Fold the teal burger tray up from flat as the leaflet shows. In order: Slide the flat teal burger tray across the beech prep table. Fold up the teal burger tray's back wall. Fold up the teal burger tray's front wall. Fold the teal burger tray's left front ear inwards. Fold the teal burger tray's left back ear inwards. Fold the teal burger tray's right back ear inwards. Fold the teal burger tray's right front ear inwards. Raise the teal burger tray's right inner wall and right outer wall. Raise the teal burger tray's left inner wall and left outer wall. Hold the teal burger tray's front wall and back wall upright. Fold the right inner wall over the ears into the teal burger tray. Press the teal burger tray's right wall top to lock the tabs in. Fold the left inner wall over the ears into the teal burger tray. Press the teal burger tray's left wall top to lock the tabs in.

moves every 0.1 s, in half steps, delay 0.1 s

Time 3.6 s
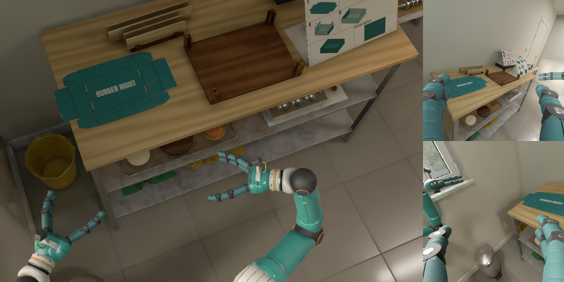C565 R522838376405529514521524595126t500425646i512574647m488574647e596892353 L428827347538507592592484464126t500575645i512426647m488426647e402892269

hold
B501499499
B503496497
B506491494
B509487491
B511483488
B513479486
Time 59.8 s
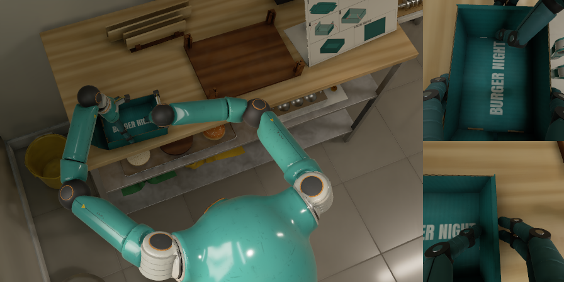C565 R475906458493588547593489534022t500474646i512513647m488513647e554862441 L445904451537591516534503406126t500588638i512428648m488428647e418866369

Ri500494500m500494500
Ri500499500m500494500
Rt500506498i500495498m500496498
Rt500518494i500487494m500489494
Rt500529488i500479489m500481489
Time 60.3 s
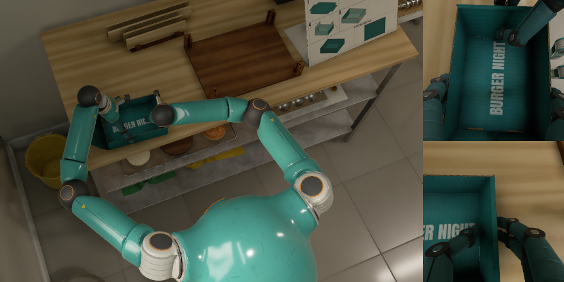C565 R475906458493588547593489534017t500474646i512510648m488508648e554862441 L445904451537591516534503406126t500588638i512428648m488428647e418866369

Rt500530486i500476487m500478487
Ri500475486m500477487
Rt500523488i500476487m500478488
Rt500519491i500477488m500479489
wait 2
Rt500518492i500481490m500483491
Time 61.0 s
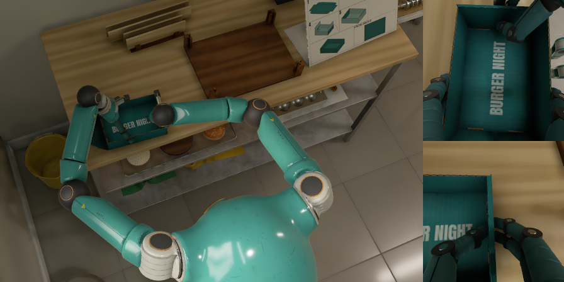C565 R476906459493588547594489534000t500486643i512504646m488503645e554862441 L444904451537591516534503406126t500588638i512428648m488428647e418866369

R494500498t500512495i500486493m500487494
Rt500508497i500488494m500490495
R495504496t500506498i500490495m500492496
Rt500504499i500491496m500493497
R494506498t500502499i500492497 Li500505501
Ri500493497
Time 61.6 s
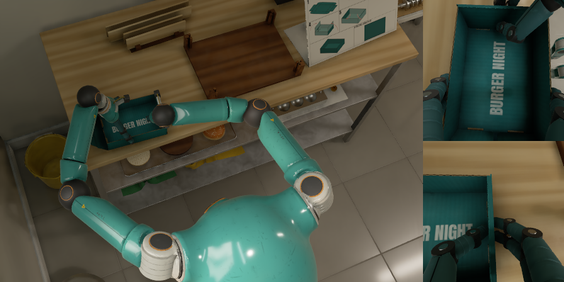C565 R476906459493588548594489534002t500485644i512505646m488504645e554862441 L444904451537591516534503406126t500588638i512428648m488428647e418866369

Rt500501500m500493497
Rt500501500i500492497m500494498
Ri500493497
Rt500501500i500494498m500495498 Lt500490505i500504501m500510503
Ri500497499m500498499 Lt500496502i500502500m500504501
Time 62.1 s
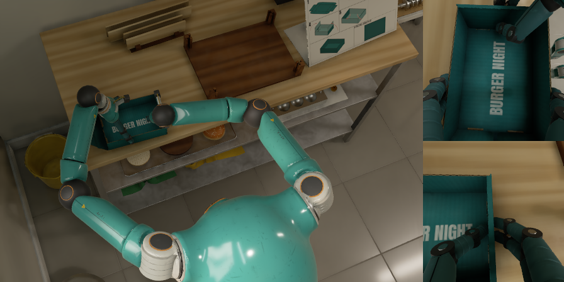C565 R476906459493588548594489534003t500484644i512505646m488504646e554862441 L444904451537591516534503406126t500588638i512429647m488428647e418866369

R496502499t500499500i500501500m500501500 Lt500501500i500499500m500499500
R496500499t500498500i500502500m500502500 L503500500t500502499i500498500m500498500
R496498499t500496500i500503500m500503500 L503494500t500503498i500497499m500498499
R497490497t500496500i500503499m500503499 L498476499t500503497i500496498m500498499
R498480499t500489501i500516500m500517500 L493458496t500505495i500488493m500488493
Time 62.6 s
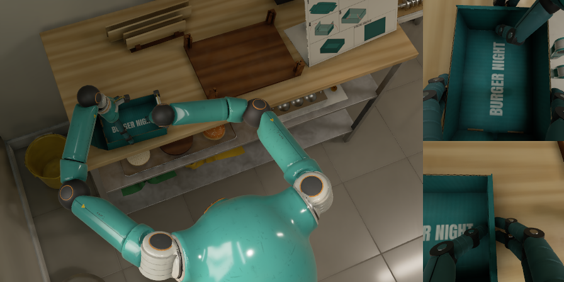C565 R475906459493588547593489534007t500482644i512507646m488506646e554862441 L444903451537591516534502406126t500590637i512426647m488425646e418866369

R500466500t500481501i500524500m500524501 L491448495t500505495i500485490m500485490
R502456501t500484501i500522501m500523501 L491450495t500501499m500488492
R502464501t500491500 L493468496t500498501
R500486500t500499500 L496490499t500497503m500497498
Rt500502500 Li500498499
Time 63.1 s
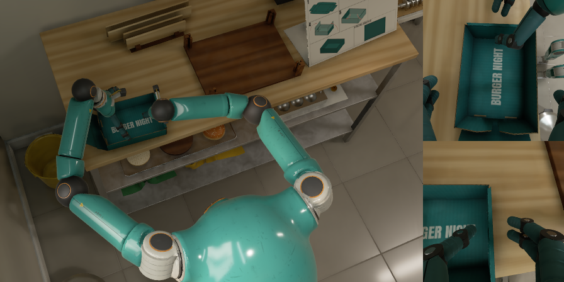C565 R475898458493588547593489534049t500464645i512530647m488530647e553857441 L442892450537591517535503406126t500594633i512412637m488411637e417860369

hold
Lt500499501
hold
hold
R501500498
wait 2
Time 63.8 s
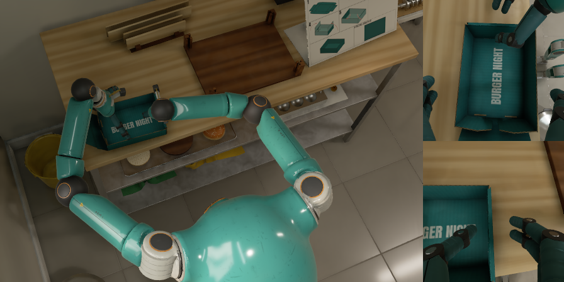C565 R475897458493588547593489534050t500466645i512532647m488533647e553857441 L442892450537591516534503406126t500591635i512410636m488410636e417860369

R497482500485500519500e522512511 L490482497497488497500t500495503i500503502m500502502
R493462499471500536500 L479462493495478493500t500487509i500511508m500511508
R492458501464500540500 L477454494494474492500t500486509i500512508m500512508
R490464500463500542500 L475458492492474491500t500487507i500513508m500513508
R490476500464500540500 L474464491492472491500t500488503i500514505m500514505
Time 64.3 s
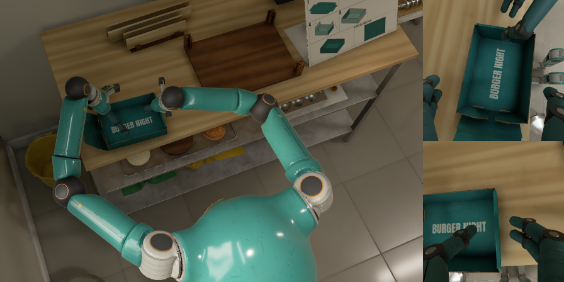C565 R474891458474591531593515534050t500466645i512532647m488533647e560859444 L439885449538590518547498412126t500582642i512417642m488417642e416857368

R490484502464500540500 L475466492494472492500t500491502i500513503m500513503
R489492501466500542500 L475470492492474494500t500496500i500510501m500511501
R489496501466502542500 L475474492492474494500i500513500m500512500
R489500501464500540500 L474482491494474492500t500499500i500512500m500511500
R490504502467500537500e524564483 L474488491494474492500t500493500i500512500m500512500
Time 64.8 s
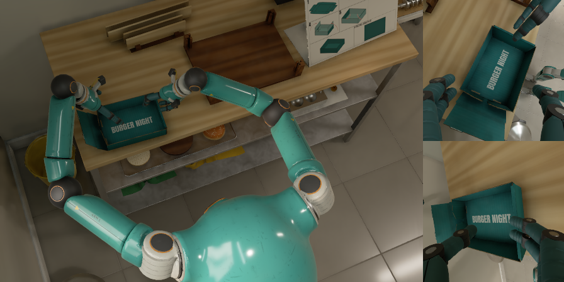C565 R470886457440580501578559520050t500466645i512532647m488533647e572871446 L432876447540589522567488427117t500570645i512436647m488436647e414852366

R493522502480500525500 L475496490494474492500t500489500i500512500m500512500
R497538500 L475500490494474492500t500489500i500512500m500512500
R498528499 L473502488494474492500t500490500i500512500m500512500
R500508500 L472502490494474492500t500491500i500512500m500512500
R500488500i500503500 L472504490494474492500t500491500i500512500m500512500
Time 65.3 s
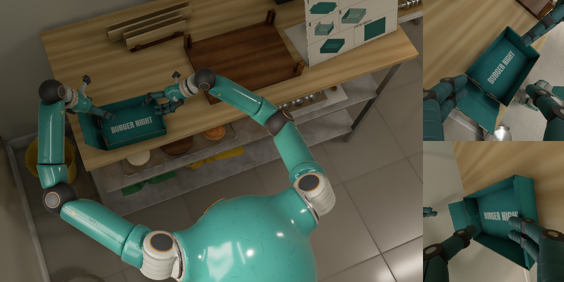C565 R468890457426566489566575510047t500466645i512530646m488530646e576882442 L425874444540588527582479447087t500558646i512454647m488454647e411852361

R494468498i500504500m500504501 L470506489494474492500t500491500i500512500m500512500
R463452488m500502500 L472504487492474494500t500490500i500512500m500512500
R434458477i500501500 L472504487492474494500t500490500i500512500m500512500
R424492476500498503500 L470506486494474492500t500490500i500505500m500505500
R433536484501496506500i500499500 L472508487494474492500t500489500i500505500m500505500
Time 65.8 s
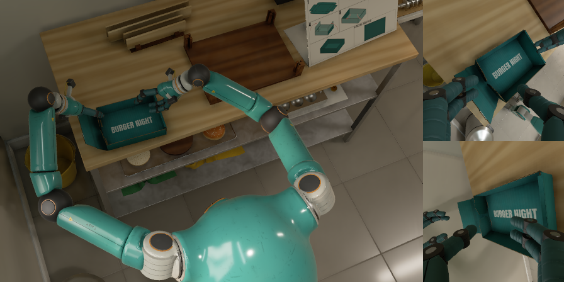C565 R461882455426567489566575510050t500466645i512534647m488533647e569876443 L417876441539587531591470471056t500544646i512471647m488471647e409852356

R458576494499496507500 L473508488494474492500t500488500i500503500m500504500
R483598502499496507500 L475506487494474492500t500488500
R497586503 L476508488494474492500t500497499i500503499m500503499
R500554500 L476510488494474492500t500488496i500511497m500510497
R501526498 L476510488494474492500t500497500i500501500m500502500
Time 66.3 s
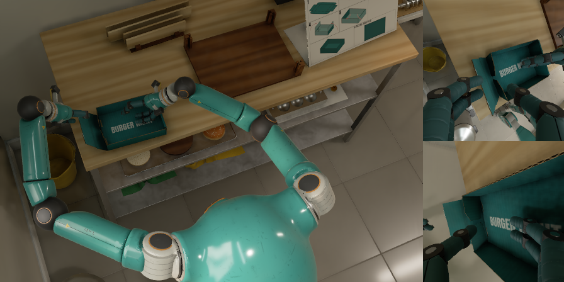C565 R451900453423563486562578511050t500466645i512533647m488533646e563884437 L410878437537586535592462496035t500529646i512476647m488477647e406853350

R501512498 L479512488492474494500t500488497i500507498m500507498
Ri500502500 L480520489492474494500t500501502i500495502m500495502
Rm500503501 L482528490495476493500t500501501i500496501m500496501
Ri500504500m500504501 L482538490495478493500
Rm500505501 L484540492495480493500
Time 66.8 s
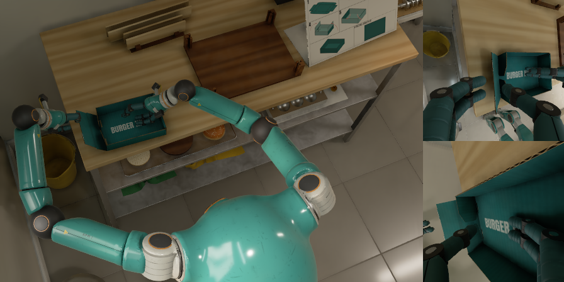C565 R451902453423563486562578512047t500466645i512530646m488530646e564885437 L404882434534586538587456521026t500522645i512479646m488480646e405854344

Ri500505501m500505501 L491528495495488496500
Rm500506501 L497510497m500499500
Ri500505501
Ri500505500
Ri500505500m500506500
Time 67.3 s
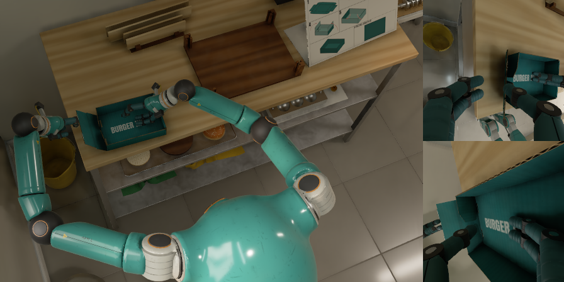C565 R450902453424563486562578512048t500466645i512532647m488531647e564885437 L402888433532586539584455531030t500524645i512477646m488477647e404856341

Ri500506500
Rm500507500
L500498503
Rm500507501
Ri500506501
L499502502
hold
L499518502
L497550500
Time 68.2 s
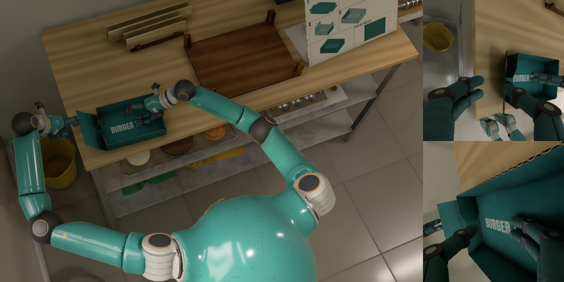C565 R450902453423563487562578512050t500466645i512533647m488533647e564885437 L402888433532586539584455530030t500524645i512477646m488477647e404856342

Ri500505500 L509552505
Rm500507500 L528518513
L540492517
L544488516
L544498516504498495500
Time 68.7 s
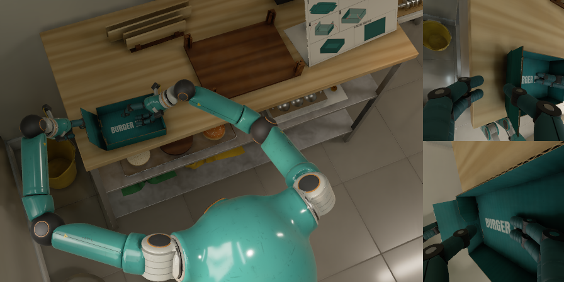C565 R450902453423563487562578512050t500466645i512533647m488533647e564885437 L407895435532586539584455530030t500524645i512477646m488477647e404859342

L543512517511498486500
L540518515516496484500e501536486
L538512513514494493500
L537508512509492505500
L534508512507492514500
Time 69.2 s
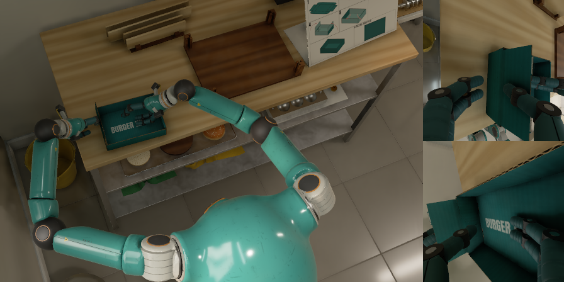C565 R450902453423563487562578512050t500466645i512533647m488533647e564885437 L419896439537580548579446529029t500523645i512477646m488477647e405865339

L532514511504494524500t500503501
Ri500505499 L526520509498496534500t500505502
L518524507495496540500t500505502
L509530505494496542500
Ri500505500 L503532503491496542500t500502501
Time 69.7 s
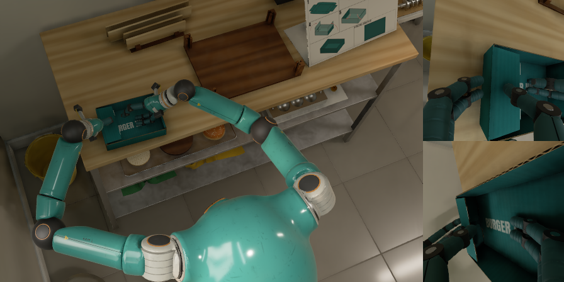C565 R450902453423563487562578512050t500466645i512533646m488533647e564885437 L426900441514585550589467532030t500524646i512477646m488477647e405863340

L502530501491498542500
Ri500505501 L502528501491500539500
L499522502488500537500
L496512502490498528500t500499499
L497506500t500498499
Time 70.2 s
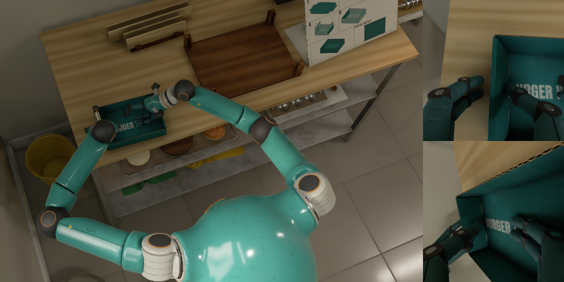C565 R450902453423563487562578512050t500466645i512533646m488533647e564885437 L426908441481588543594504534033t500527647i512477646m488477647e407864349

L497502500497500503500
Lt500497499
Ri500504501
hold
Lt500499500i500504500m500504500
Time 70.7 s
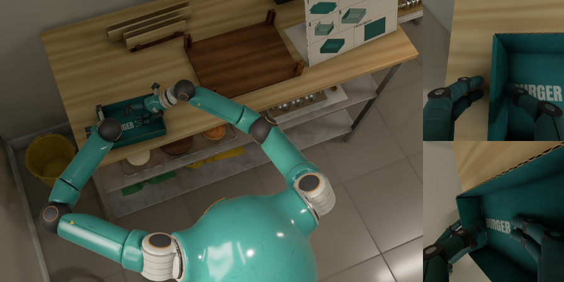C565 R450902453423563487562578512050t500466645i512533646m488533647e564885437 L425908441475588541593511534032t500526646i512477646m488477647e408864351

Lm500505500
Li500505500
Lt500499500i500505500m500505500
Li500505500m500505500
Li500505500m500505500
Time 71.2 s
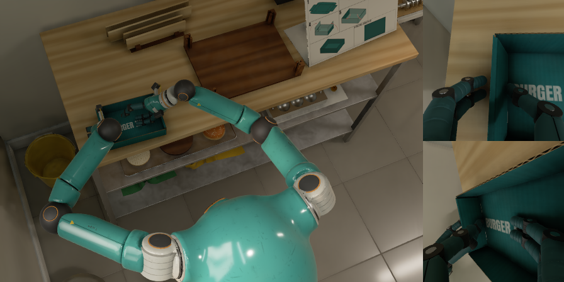C565 R450902453423563487562578512050t500466645i512533647m488533647e564885437 L425908441475588541593511534027t500526646i512482646m488482647e408863351

Li500505500m500505500
Ri500503500 Li500505500m500505500
Li500505500m500505500
Li500505500m500505500
Li500505500m500505500
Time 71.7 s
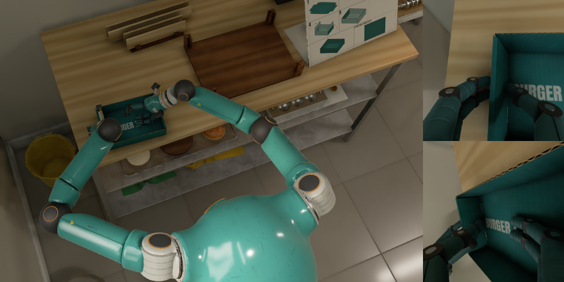C565 R450902453423563487562578512050t500466645i512533647m488533647e564885437 L425908441475588541593511534020t500526646i512490647m488490647e408863351

Li500505500m500505500
Lt500492498i500504498m500504498
Lt500480493i500512494m500511494
Lt500470487i500519489m500518489
Lt500469485i500521488m500521488
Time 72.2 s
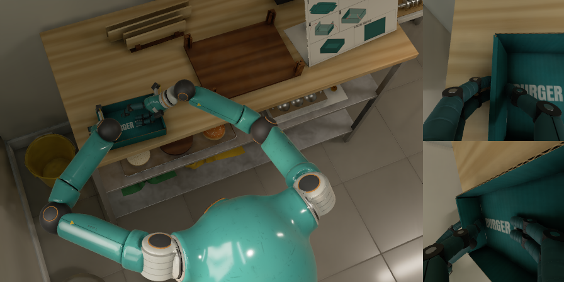C565 R450902453423563487562578512050t500466645i512533647m488533647e564885437 L425908441475588541593511534014t500524646i512492646m488493646e408863351

Lt500472486i500523487m500522488
Lt500480490i500522488m500521489
L503498503t500481491
Li500521489
hold
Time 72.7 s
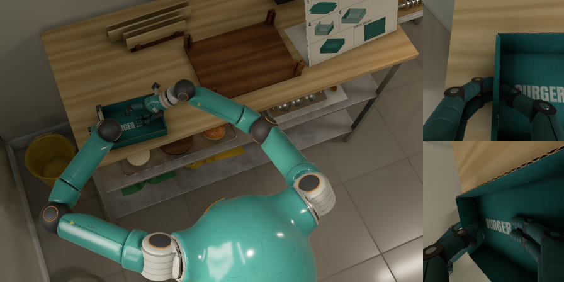C565 R451902453424563487562578512050t500466645i512533647m488533647e564885437 L425909441475588541593511534000t500514643i512497645m488498645e408864351

Lt500481491i500517491m500516491
Lt500487494i500513493m500512494
L500502500t500492498i500509496m500508497
Lt500499500i500505498m500504499
Ri500502500 L500506500t500499500i500504498
